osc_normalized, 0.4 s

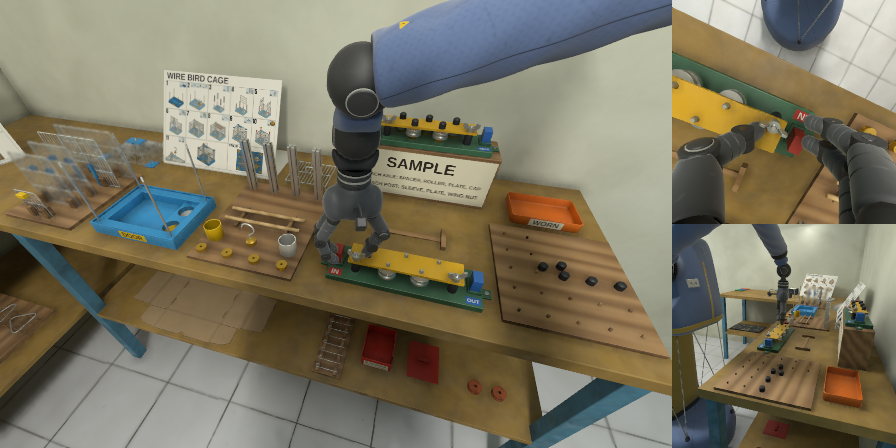R 563 160 66, 0 1 -100, -42 91 1, 50, tips 0 -37 177, 15 35 178, -15 35 178. Camera 135 28 544, 69 27 -67, 36 -93 0

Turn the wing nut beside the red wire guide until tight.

[-0.179, 0.060, -0.001, 0.000, 0.000, 0.000, 0.32, 0.000, -0.006, -0.002, 0.000, 0.000, 0.000, 0.000, 0.000, 0.000]
